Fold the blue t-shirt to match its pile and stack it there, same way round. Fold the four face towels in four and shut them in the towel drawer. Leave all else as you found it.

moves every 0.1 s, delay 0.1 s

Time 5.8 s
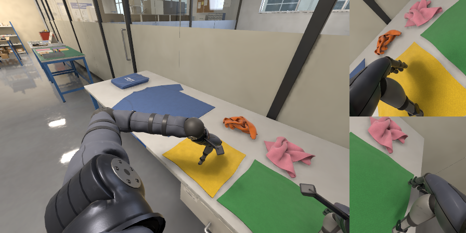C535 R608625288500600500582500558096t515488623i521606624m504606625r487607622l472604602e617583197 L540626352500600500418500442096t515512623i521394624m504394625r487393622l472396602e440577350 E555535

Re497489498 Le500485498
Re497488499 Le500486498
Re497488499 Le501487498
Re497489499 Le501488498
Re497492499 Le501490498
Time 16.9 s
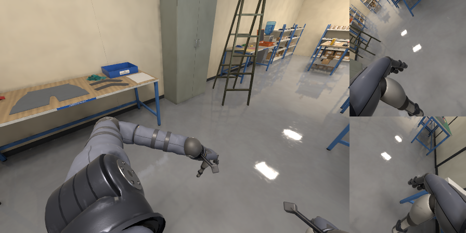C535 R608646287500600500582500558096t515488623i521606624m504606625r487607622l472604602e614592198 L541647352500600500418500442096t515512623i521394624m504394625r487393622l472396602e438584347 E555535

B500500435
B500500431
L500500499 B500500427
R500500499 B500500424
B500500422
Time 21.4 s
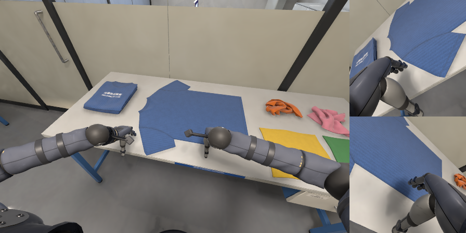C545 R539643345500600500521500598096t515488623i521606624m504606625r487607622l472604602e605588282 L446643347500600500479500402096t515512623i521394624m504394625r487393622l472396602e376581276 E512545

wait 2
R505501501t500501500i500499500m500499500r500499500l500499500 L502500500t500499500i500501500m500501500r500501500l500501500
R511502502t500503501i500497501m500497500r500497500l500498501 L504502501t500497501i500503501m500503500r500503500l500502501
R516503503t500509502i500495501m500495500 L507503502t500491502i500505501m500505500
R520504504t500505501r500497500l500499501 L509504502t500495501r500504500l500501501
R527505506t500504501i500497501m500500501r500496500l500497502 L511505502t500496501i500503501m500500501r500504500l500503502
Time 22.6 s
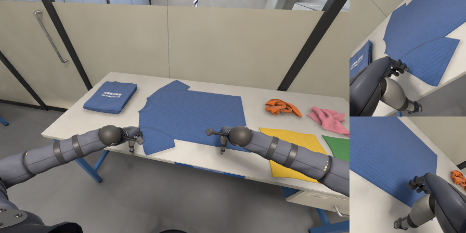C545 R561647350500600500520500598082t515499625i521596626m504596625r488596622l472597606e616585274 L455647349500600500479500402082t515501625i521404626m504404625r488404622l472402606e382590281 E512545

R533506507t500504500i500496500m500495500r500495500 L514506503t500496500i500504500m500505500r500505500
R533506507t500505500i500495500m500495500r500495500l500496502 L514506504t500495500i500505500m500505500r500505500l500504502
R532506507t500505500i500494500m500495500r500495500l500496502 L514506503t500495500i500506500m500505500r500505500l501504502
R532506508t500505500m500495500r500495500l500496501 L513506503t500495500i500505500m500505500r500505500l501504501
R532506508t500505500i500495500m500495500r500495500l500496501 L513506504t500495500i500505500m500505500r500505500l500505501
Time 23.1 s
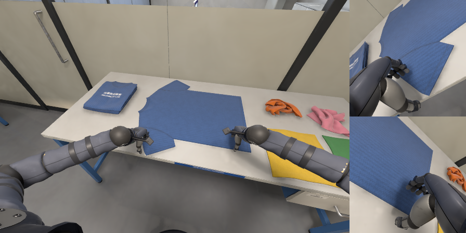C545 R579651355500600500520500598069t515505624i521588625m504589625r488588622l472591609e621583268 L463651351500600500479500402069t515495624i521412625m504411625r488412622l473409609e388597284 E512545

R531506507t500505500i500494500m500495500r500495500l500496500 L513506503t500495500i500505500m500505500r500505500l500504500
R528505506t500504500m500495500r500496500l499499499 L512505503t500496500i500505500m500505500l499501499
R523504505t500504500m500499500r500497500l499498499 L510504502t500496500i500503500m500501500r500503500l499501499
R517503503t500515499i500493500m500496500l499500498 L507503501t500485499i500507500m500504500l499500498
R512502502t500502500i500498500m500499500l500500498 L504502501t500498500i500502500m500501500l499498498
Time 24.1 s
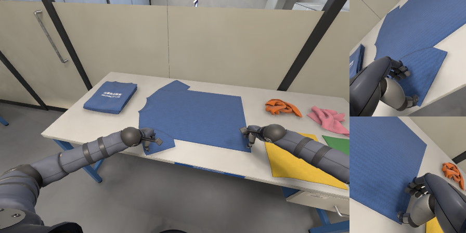C545 R596654359500600500520500598049t515515624i521579625m504580625r488581622l473583609e624581265 L470654353500600500479500402050t515485624i521420625m504420625r488419622l472418609e395603287 E512545

R500504500 L499503499
R500505499 L499505499
R500506499 L498507499
R500509499 L498509499
R500510499 L497510500
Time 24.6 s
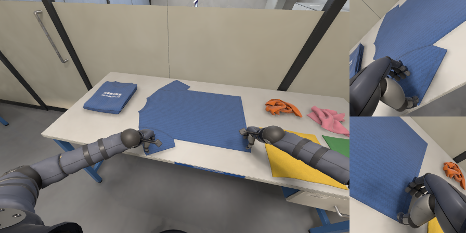C545 R596657358500600500520500598051t515514624i521580625m504580625r488581622l473583609e624582265 L469656353500600500479500402051t515486624i521420625m504420625r488419622l472418609e395603286 E512545

R500509499 L497509500
R500507500 L498507500
R500506500 L499506499
R500504499 L499504499
R500502499
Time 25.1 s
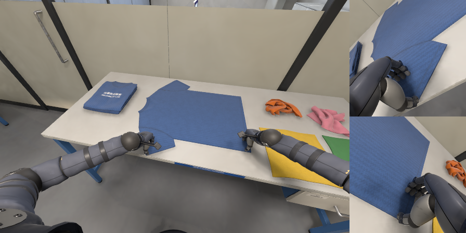C545 R596661358500600500520500598051t515514624i521580625m504580625r488581622l473583609e623584265 L468661353500600500479500402051t515486624i521420625m504420625r488419622l472418609e395604285 E512545

hold
hold
R500502500 L500502500
hold
R500502500 L500502500
hold
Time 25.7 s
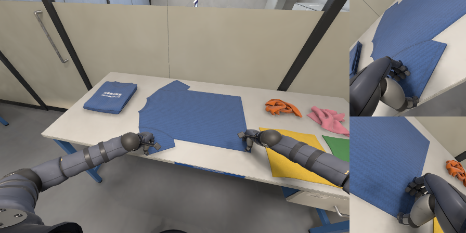C545 R597661358500600500520500598051t515514624i521580625m504580625r488581622l473583609e623584265 L468661353500600500479500402051t515486624i521420625m504420625r488419622l472418609e395605285 E512545

Lt499501500
hold
Rt500501500r500496500l500497500 Lt500500501r500504500l500503500
Rt500506500i500497500m500499500r500493500l500494500 Lt500494500i500503500m500501500r500507500l500506500
Rt500511499i500494500m500497500 Lt501488499i500506500m500503500
Rt501514498i500492499m500496499 Lt501484497i500508499m500504499
Rt501513498i500491499m500495500r500497500l500497500 Lt501484497i500509499m500506499r500503500l500503500
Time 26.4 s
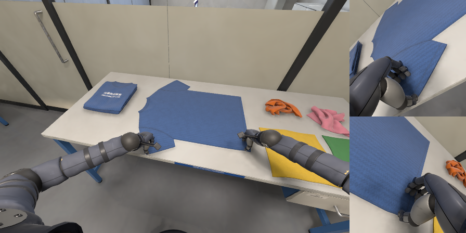C545 R597661359500600501520499598041t515522624i521577625m504578625r488575622l473577609e622584265 L468661353500600500479500402042t516479624i521423625m504422625r488425622l472423609e395605285 E512545

Rm500495500r500496500l500496500 Lt500491499i500507499m500505500r500504500l500504500
Rt500503500m500496500r500495500l500495500 Lt500498500m500504500r500505500l500505500
Rt499499501m500497500r500495500l500495500 Lt499502501i500503500m500503500r500505500l500505500
Rt499498501i500498500r500496500l500496500 Lt499503501r500504500
Rt499498501l500497500 Lt499504501l500503500
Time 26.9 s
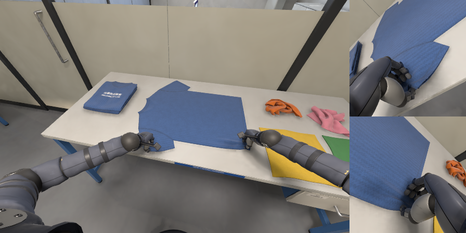C545 R597661358500600500520500598026t516530623i521570624m504572624r488569622l473571609e622584265 L468661353500600500479500402025t516469622i521430625m504428624r488431622l472430609e395605285 E512545

Rt500500501i500498500m500498500r500498500l500498500 Lt500501500i500502500m500502500r500502500
Rt500505499i500495500m500497500l500498500 Lt500496499i500504499m500503500
Rt501508498i500494499m500497500r500498500 Lt501492498i500505499m500503500
Rt501514496i500491499m500495500r500498500l500498500 Lt501485496i500509498m500505499r500501500l500501500
Rt501513496i500491498m500495499r500497500l500497500 Lt502481494i500512498m500506499r500502500l500502500
Rt501512496i500492498m500495499l500497500 Lt502483493i500512497m500506498r500503500l500503500
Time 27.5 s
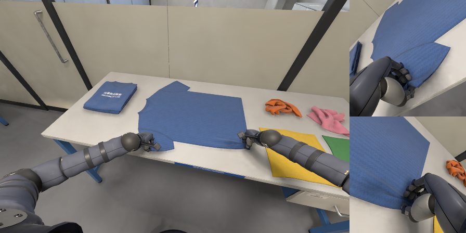C545 R597661358500600500521500598013t516537622i521564624m504567624r488565622l472567609e622584265 L468661353500600500479500402014t516463621i521435624m504433624r488434622l472432609e395605285 E512545

Rt501509497i500493498m500495499r500497500l500496500 Lt501487495i499510498m500506499r500504500l500504500
Rr500497500 Lt501489496r500504500l501504500
Rt501510496i499491498m500496500l500498500 Lt502488495i499511497m500504500
Rt501513494i499490497m500495499r500498500l500498500 Li500512496m500505499r500503500l500504500
R500501500t501515493i499488496m500495499r500498500l500498500 Lt502486494i500513496m500505499r500503500
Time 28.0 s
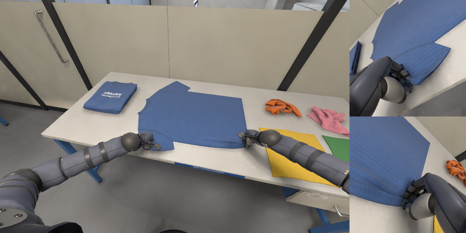C545 R596661358500600500520500598002t517544620i521560624m504562624r488561622l472563609e622584265 L468661353500600500479500402001t516455620i520439624m504440623r488439622l473437609e395605285 E512545

Rt502518492i500487496m500494499r500498500l500498500 Lt502485494m500505499l500503500
Rm500494498r500498500l500498500 Lt502483492i499514495m500505498r500502500
Rt502519491i499486495m500493498r500498500l500498500 Lt502482491i499516494m500506498r500502500l500502500
Rt502520490i499485494r500497500l500498500 Lt502481491m500506498
Ri499484494m500493497l500498500 Lr500502500
Li500517494m501506498l500501500
Rm501493497 Lt502481490l500501500
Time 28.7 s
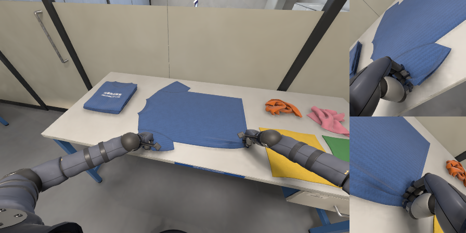C545 R596661358500600500520500598000t517544621i521560625m504559624r488556622l472558609e622584265 L468661353500600500479500402000t516454620i521439625m504442624r488444622l472442609e395605285 E512545

Rt502521490 Li499518493r500501500l500501500
Rr500499500 Lt502480490m500507497l500501500
Rl501499500
Ri499483494m500492497 Lr500501500l500501500
Rt502521489r500499500 Li499519493
Rl500499500
Rt502522489i499482493m500492497r500498500
hold
R500501497l500499500 L499501498l500501500
R499500494m501491497 L498500495r500501500
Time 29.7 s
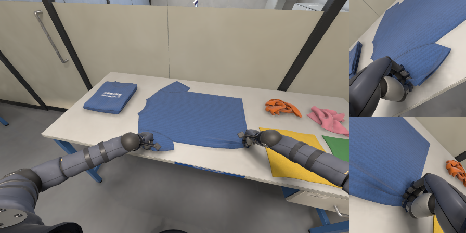C545 R596661358500600500520500598000t517544622i521559625m504558625r488554622l473556609e622584265 L468661353500600500479500402000t516454621i520439625m504443624r488446622l472444609e395605285 E512545

R498499491t502523488 L498499491
R498497488 L498497488
R498496485i499482493r500499500 L497495485
R497496483 L496495483e490492495
R496496482 L496496482
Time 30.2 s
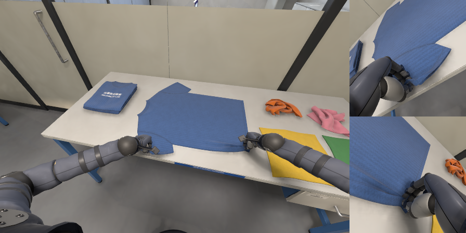C545 R595660352500600500520500598000t517544622i522559625m505557625r488553622l473555609e625583261 L467659346500600500479500402000t516454621i520439626m504443624r488447622l472445609e392603282 E512545

R495497481i498482493l500499500 L496497481
R496498481 L496499481
R497499481t502524488 L496499481
R496499482m500492496 L496499481
R496499481i499481493r500499500 L496499481
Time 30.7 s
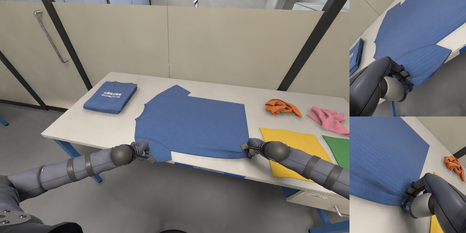C545 R593659341500600500521500598000t517544622i521559626m505557625r488553622l472554609e629582254 L465658336500600500479500402000t516454621i520439626m504443624r488447622l472445609e387600278 E512545

R496499481i499481492m500491496 L496499481
R496500481t502525487 L496500481
R496500481l500499500 L496500481t503479490
R496499482 L496499482
R496499482i501480492 L496499481t503479489
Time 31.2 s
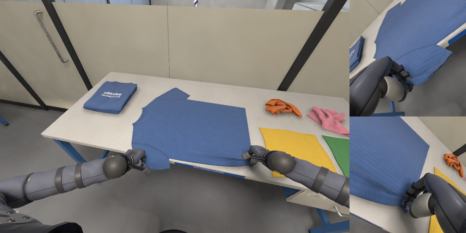C545 R591658331500600500521500598000t516544622i519559626m504557625r488552622l472553609e632582247 L463658326500600500479500402000t516454621i520439626m504443624r488447622l472445609e382597273 E512545

R496500481 L496500481i500520493m501507498
R496500481 L496500481
R496500482t502525487 L496500482t503479489i500521492m500508497
R496500484 L496500484t503478489r500501500l500501500
R497500486 L497500486t503477488m500508496
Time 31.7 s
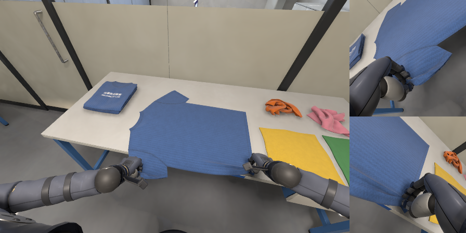C545 R589658321500600500520500598000t517544622i522559626m504557625r488552622l472553609e634581241 L460658316500600500479500402000t516454621i520439626m504444625r488447622l472445609e379594268 E512545

R498500490 L498500490r500501500
R499500493 L499500493i499521492l500501500
hold
L500500499
Lr500501500
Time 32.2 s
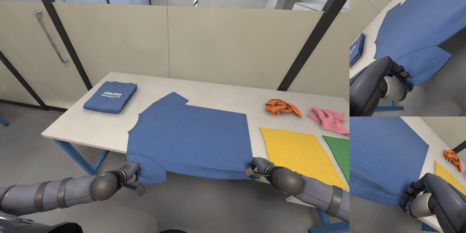C545 R588658317500600500521500598000t517544622i522559626m504557625r488552622l472553609e635580238 L460658312500600500479500402000t516454622i519439626m503445624r488448622l472447609e377593266 E512545

hold
Lm501508497
hold
hold
Li501522492
hold
Li501522491l500501500
Lt503475487m501508496r500501500
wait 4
R500499499 L500496500
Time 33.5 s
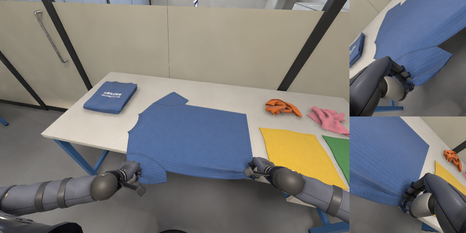C545 R588658317500600500520500598000t517544622i522559626m504557625r488552622l472553609e635580238 L460658312500600500479500402000t517455622i521440627m504445625r488450622l472448609e377593266 E512545

R500498500 L500491501
R500497501 L500485503
R500496501 L501481505
R500495501 L502477507e499492510
R501494502 L502474510e500492511
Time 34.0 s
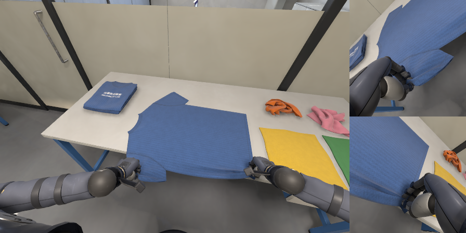C545 R588657317500600500520500598000t517544622i522559626m504557625r488552622l472553609e635579238 L460652313500600500479500402000t517455622i521440627m504445625r488450622l472448609e377591268 E512545

R502494504 L503473513e501494512
R501494504 L504474516
R501495504 L504476519
R501495505 L505479521
R502496506r500499500 L505481523
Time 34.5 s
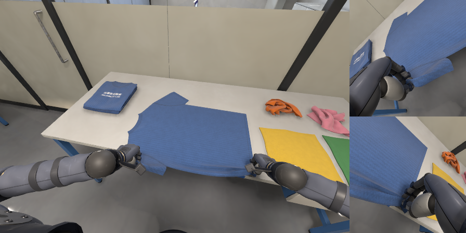C545 R588654319500600500521500598000t517544622i522559626m504557625r488552622l472553609e635578239 L462638321500600500479500402000t517455622i521440627m504445625r488450622l472448609e378588274 E512545

R502497506 L506483525
R501498506 L506486526
R501498506 L506488527
R501498507 L506490528
R502498507 L507492528
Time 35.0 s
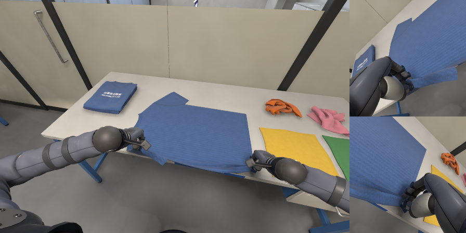C545 R589652322500600500520500598000t517544622i522559626m504557625r488551622l472553609e635578240 L465629334500600500479500402000t517455622i521440626m504445625r488450622l472448609e383591283 E512545

R502498507 L507493529
R502499507 L507493529
R502499507 L507495529
R502499507 L507497529
R501500507 L506500529
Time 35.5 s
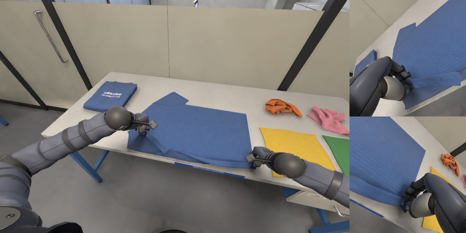C545 R590651326500600500521500598000t517544622i522559626m504557625r488551622l472553609e635578243 L468625350500600499479499402000t517455622i521440626m504445625r488450622l472448609e392594292 E512545

R501500507 L506502529e514500514
R502500507 L507503529
R502501507 L507504530
R502502507 L507507529
R502502507 L506508528
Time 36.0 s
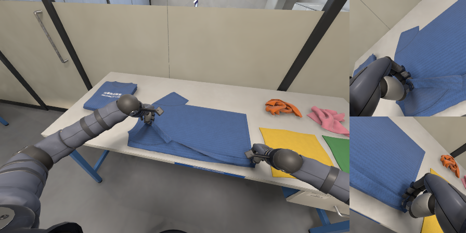C545 R591652330500600500521500598000t517544622i522559626m504557625r488551622l472553609e634579245 L472627367500600499479499402000t517455622i521440626m504445625r488450622l472448609e401596300 E512545

R501502507 L506508528
R501502506 L506510527
R501503506 L506512526
R502503506 L506515525
R502504505 L506517524
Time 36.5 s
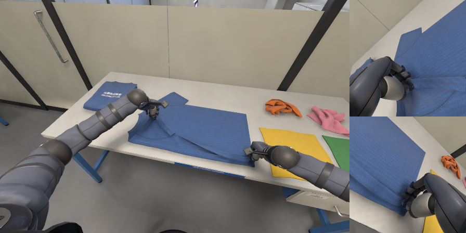C545 R592653334500600500521500598000t517544622i522559626m504557625r488551622l472553609e633580247 L476632382500600499479499402000t517455622i521440626m504446625r488450622l472448609e410597306 E512545

R501504505 L505520522
R501505505 L504522519
R501505504 L503524516
R501506503 L503526514
R501506502 L503527511
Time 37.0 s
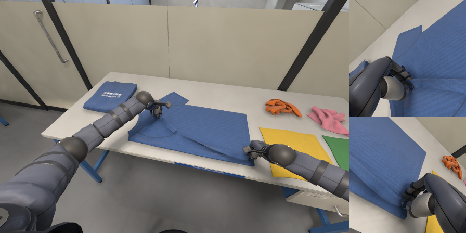C545 R592656337500600500520500598000t517544622i522559626m504557625r488551622l472553609e631581249 L478644394500600499479499402000t517455622i521440626m504446625r488450622l472448609e420600309 E512545

R500505501 L502524508
R500504501 L501520505
R500503501 L501515503
R500502501 L500511502
R500501500 L500506501
